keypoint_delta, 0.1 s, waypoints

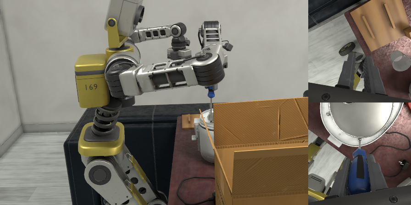R 176 498 1560, -2 100 3, 74 3 -67, 24. L 83 574 2014, -1 100 0, 72 0 -70, 15. Base. Camera 817, -2 33 94, 100 7 0

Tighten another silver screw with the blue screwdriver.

R493505510526502476488498505 L500500500 B500500500
